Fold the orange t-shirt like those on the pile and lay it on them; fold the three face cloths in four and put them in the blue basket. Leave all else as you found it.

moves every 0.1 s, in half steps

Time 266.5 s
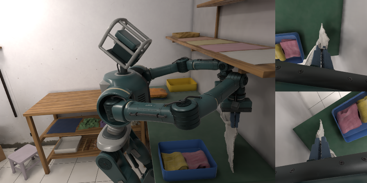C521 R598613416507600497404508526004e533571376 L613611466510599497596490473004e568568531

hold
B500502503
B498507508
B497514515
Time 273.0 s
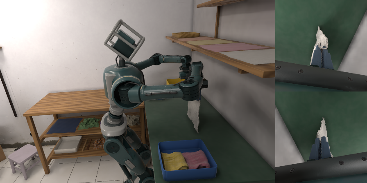C521 R586620503510600500401510498004e552574434 L585621560511599500599489501004e533572618

R469536499 L470536501
R469534499 L470534501
R467530500 L466532498
R464528499 L462530500
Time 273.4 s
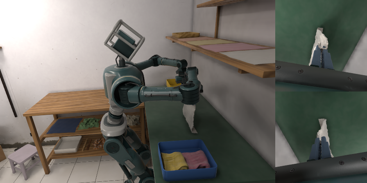C521 R580626503510600501401510498004e551577431 L579627560510599500599490501004e531576621

R463528498 L462528500
R462528500 L464526499
R462528500 L464528499
R462528500 L462528500
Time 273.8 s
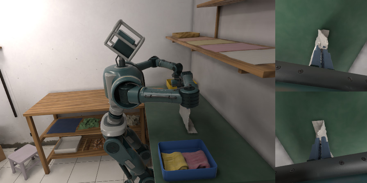C521 R571633503510600501400510498004e551580429 L570634560510599500599490502004e528579625

R464526499 L462528500
R463526498 L462528500
R462528498 L462528498
R462526500 L462526500e491504509
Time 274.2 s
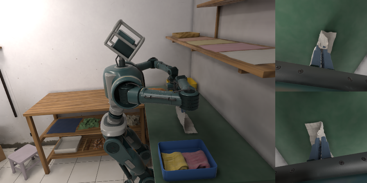C521 R562639503510600501400510498004e550583428 L561640560510599500599490502004e526582628

R461524501 L461524501
R460522499 L460522499
R457522498 L460522499
R460522499 L460520499
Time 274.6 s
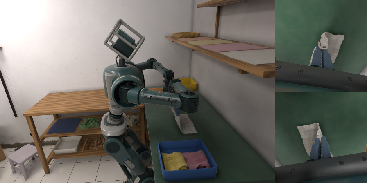C521 R553644503510600501400510498004e550586427 L553645560510599500599490502004e523583630

R460522499 L458522500
R458520500 L458522500
R458520500e503506510 L460522499
R460520499 L460520499
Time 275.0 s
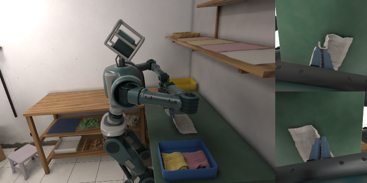C521 R545649503510600500400510498004e550588428 L544650560510599500599490501004e521586632

R467516500 L469516499
R476512500 L478512500
R488506499 L487508500
L496502500
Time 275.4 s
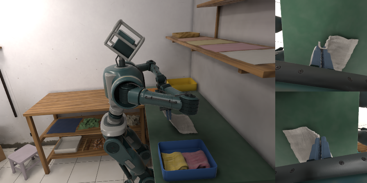C521 R540651503510600501400510498004e550590429 L539652560510599500599490501004e520588632

hold
hold
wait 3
R513502498499502503500 L513502500500500504500
R526504499498504505500 L526502499499502507500
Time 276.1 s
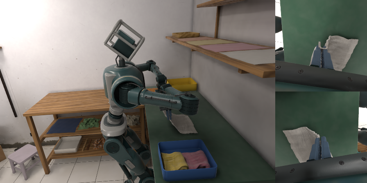C521 R541651503509600500400509499004e550590429 L540652560509600500600491501004e521588632

R530504499499504507500 L530502499498502510500e508494494
R530504497499502507500 L530502499499502507500e511492490
R528506498501502506500 L529504500499502507500
R528506498502502508500 L529508500500500509500
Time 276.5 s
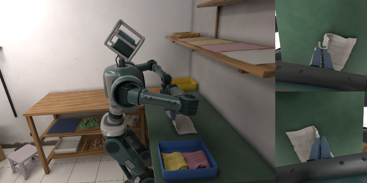C521 R547652502504600499400504501004e550590427 L546653560504600499600496499004e523587630

R528508498500500509500 L529508500500500509500
R530508497499500507500 L528508498502500508500
R528508498501500506500 L529508500501500506500
R528508498501500506500 L526508499499500507500
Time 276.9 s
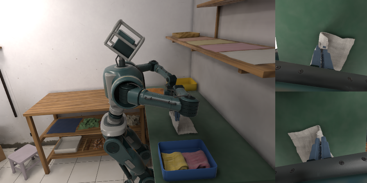C521 R554654502498600500400498501004e549591427 L553655559497600500600503499004e526588627

R528510498500500509500 L526510499500500509500
R528514498500500509500 L526514499502500508500
R526516499499500507500 L529516500502500508500
R526516499501500506500 L527516500500500509500
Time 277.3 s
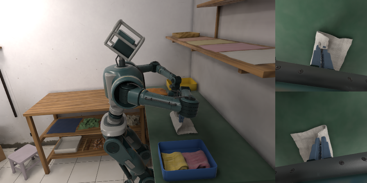C521 R559656501492600500400492501004e550593428 L558657559492600500600508499004e529590624

R526514499502500508500 L526514499499500507500
R525514497500500509500 L525514497499500507500
R523518498499500507500 L524518500501500506500
R523520498500500504500 L522520500501500506500
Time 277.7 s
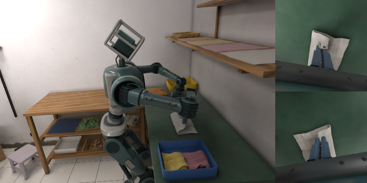C521 R566660501485599500401485501004e550595430 L565661559485599500599515499004e532592620

R521520499500500504500 L522520500501500506500
R521520499501500506500 L521520499499500507500
R521520499501500506500 L522520500499500507500
R521520499501500506500 L522522500501500506500
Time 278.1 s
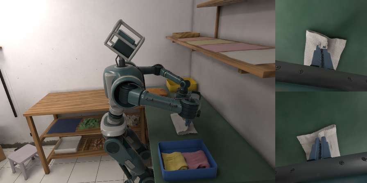C521 R570665501481598500402481501004e551597432 L570666559480598499598520499004e534595615

R522522500500500504500 L520522499501500506500
R522524500500500504500 L520524499501500506500
R520526499500500504500 L520526499
R517524499500500504500 L518524500500500504500
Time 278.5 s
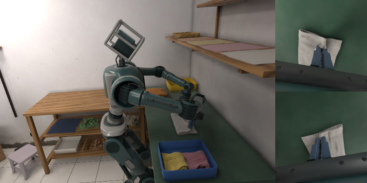C521 R575670501477597500403477501004e552600436 L574671559476597500597524499004e537598610

R511514499 L512514501
R504504500 L504504500e505494493
Le502492499
hold
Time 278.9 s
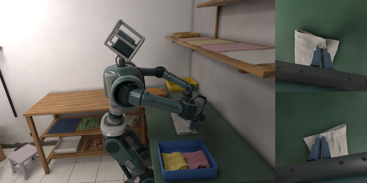C521 R577672501476597500403476501004e552601438 L576673559475597500597525499004e538598609

R502502499 L500502500
R513508500500498504500 L507508501502500504500
R524514500500498509500 L512514501503500505500
R526516499500498509500 L509514500
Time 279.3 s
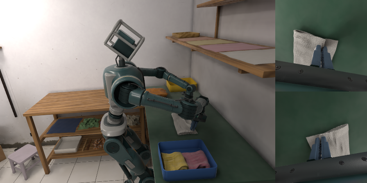C521 R579673501473596500404473500004e552602440 L577674559473596500596527499004e538599606

R520514499499500507500 L504512500500500500512
R513508500 L503506501499500498500
R509504500 L501502502500500496526
R503502501501500497500 L500500500500500491500
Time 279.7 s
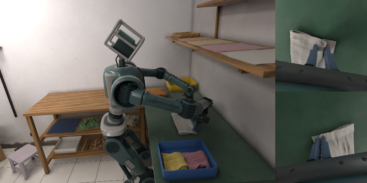C521 R583675501470595500405470501004e553604444 L578676559475597500597525499023e538600606

R500500500500500496500 L500500500498500487521
R500500500500500491500 L502500499500500487500
R500500500499500489510 L504502498499498485500
R499500498500500487500 L509502500499500485500
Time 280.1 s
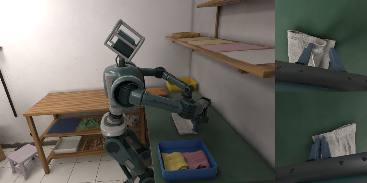C521 R583676501475597500403475501008e552603442 L578676559485599500599515500044e537599610

R502500499499500485516 L514504502499500485500
R503500501500500482500 L520504499499500485500
R507502501500500482505 L524502500500500487494
R512502501500500482500 L526500499501500488500
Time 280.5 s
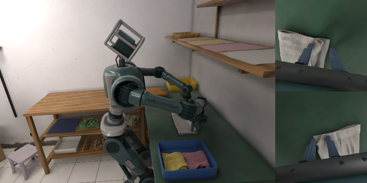C521 R583676501486599500401486501028e552602438 L581677559494600500600506499044e536599611

R518500500501500484500 L529500500500500491492
R521500499500500487500 L529500500499500494500
R524500500499500489500 L527500500499500494500
R525498501499500489500 L524498500499500494500
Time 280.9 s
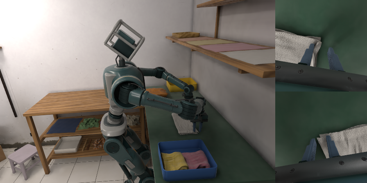C521 R588676501499600500400499501028e552601438 L588677559501600500600499499036e537599609

R524494500500500491503 L524496500500500496500
R520484499499500494500 L520484499500500496500e509486491
R515472499500500496506 L513470498
R504458500 L504456500
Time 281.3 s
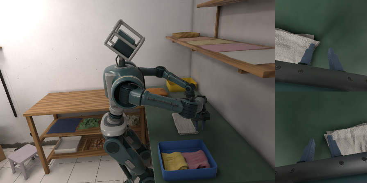C521 R592672501504600500400504500034e552599438 L592673559504600500600496499036e538597608

R493448499499500498506 L494446501500500500504
R480438501500500500500 L479436501501500502500
R470434501500500504500e500460482 L465436501500500504500
R462440500500500509500e499466485 L460442499501500506500e489468523
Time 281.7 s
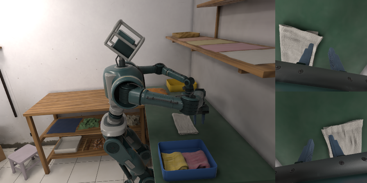C521 R588659501503600500400503501040e552592434 L588660559503600500600497499040e537591613

R461454501500500509500 L458454500501500506500
R473474500 L474472501500500504500
hold
hold
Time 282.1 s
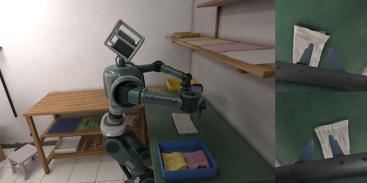C521 R582653500500600500400500501040e552589432 L582654559500600500600500499040e535587616

hold
hold
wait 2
L499502498
hold
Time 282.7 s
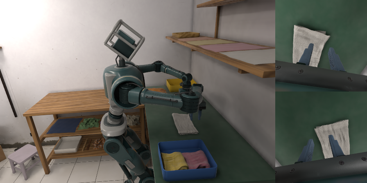C521 R583653500500600500400500501040e552589432 L583654559500600500600500499040e535587615

hold
hold
R494500510500488500500 L503500501500510500500
R486502518498476501500 L504502500498522501500
R484504521497472499500 L506504499498528501500
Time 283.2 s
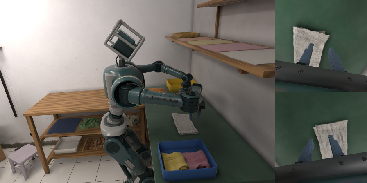C521 R581653502499600499400499492040e552589434 L583654559500600500600500492040e535588615

R485502520499474498500 L506506499498528501500
R485502520499474498500 L506504499498526501500
R485502520497474499500 L506504499498526501500
R485504520498474501500 L504504500498526501500
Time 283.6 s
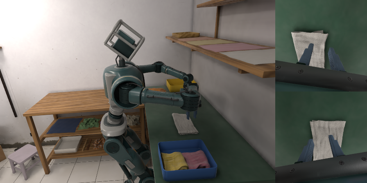C521 R578654507501600498404500472040e554589437 L584655559499600498596501471040e536589615

R484504521498472501500 L504504500498526501500
R484504521498472501500 L506504499497526499500
R485502520499474498500 L507504501497526499500
R485502520499474498500 L505504502498526501500e503496496
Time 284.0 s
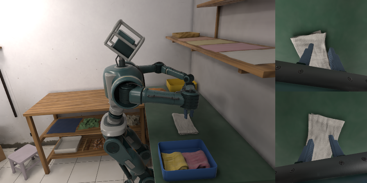C521 R574655512502600497412500453040e555590441 L586656559498600497588500453040e536590614

R484502521498474501500 L504504500498528501500
R484502521498474501500 L506502499498528501500
R485502520499474498500 L505504502498526501500
R485504520499474498500 L504504500498526501500
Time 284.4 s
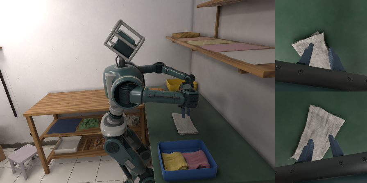C521 R571655516503600496423500436040e555590445 L587657559496600496576500436040e536590613

R485504520498474501500 L504504500498526501500
R485504520498474501500 L506504499497526499500
R484502521497472499500 L506504499497526499500
R484502521499472498500 L504504500500526500500
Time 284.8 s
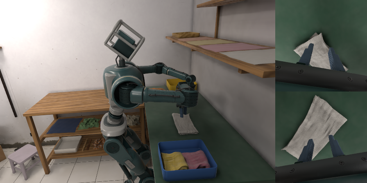C521 R568656521504600495438499422040e556590449 L588658559495600495562499422040e537591612

R486502522500474500500 L505504502500526500500
R485504520498474501500 L505506502498526501500
R484504523497474499500 L505506502498526501500
R485508534497476499500 L501508502497524499500
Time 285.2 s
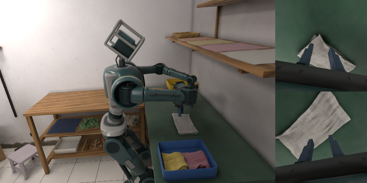C521 R564657525506600494455498411040e557590454 L589659559494600495545499411040e538592611

R486512544497478499500 L494510501496522500500
R486514549496478500500 L492514502496522500500e496500506
R485514552496478502500 L492514502496522500500
R485514552496478502500 L493514503496522500500
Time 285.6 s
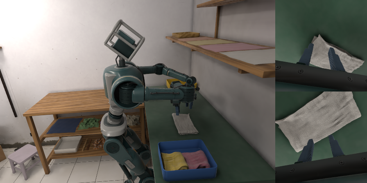C521 R561659536506600493470495405040e556591466 L588662560493600493529496404040e537592612

R487514551497478499500 L493514503496522500500
R487516551497478499500 L490514503496522500500
R486516549496480500500 L490512503496520500500
R486514549496480500500 L492514502496520500500
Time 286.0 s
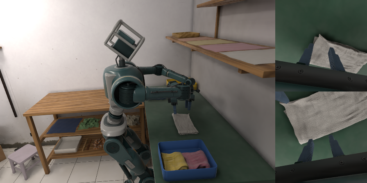C521 R558662545508599491485492401040e554593478 L586664560492599491515493401040e536594613

R487514548497480499500 L492516502496520500500
R496522542498486501500 L492520502497514499500
R506528535500492500500 L492524502499508498500
R509532533500496500500 L491528500500504500500
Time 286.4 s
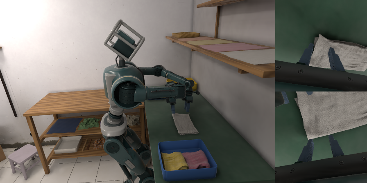C521 R557667556509599490497490401040e551596488 L584669561491599490502490401040e535597614

R508530530500496500500 L491526500500504500500
R504518518 L496516500
R503506505
hold
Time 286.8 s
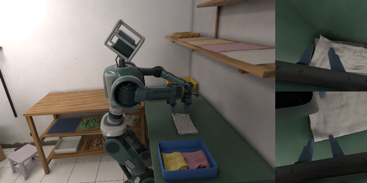C521 R558672560509599490499490401040e548599493 L583673561491599490500490400040e534599614

hold
L500502500
R500504500 L497506499
R502510499 L497510499
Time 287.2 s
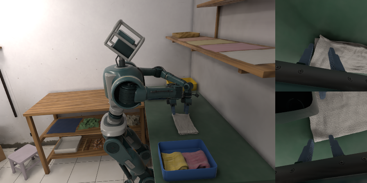C521 R558672560509599490499490401040e548599493 L582673560491599490500490400040e534599614

R502512499 L498510501
R502512499 L500510500
R500512500 L500512500
R500512500 L497512499
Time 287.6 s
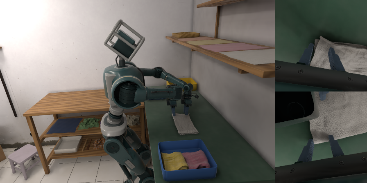C521 R559675560509599490499490401040e547600493 L582676561491599490500490400040e534600614

R500510500 L497512499
R502510499 L498512501
R502512499 L498512501
R500514500 L498512501
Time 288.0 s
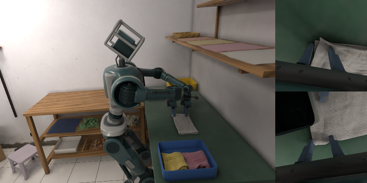C521 R559677560509599490499490401040e547602493 L582678560491599490500490400040e534602614

R500510500
R500506500 L500504500
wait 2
L500500500
hold
L500504500
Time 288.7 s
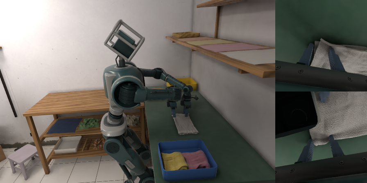C521 R559678560509599490499490401040e547602494 L582679560491599490500490400040e534602613

R500504500
L500504500
L500506500
R499506498
hold
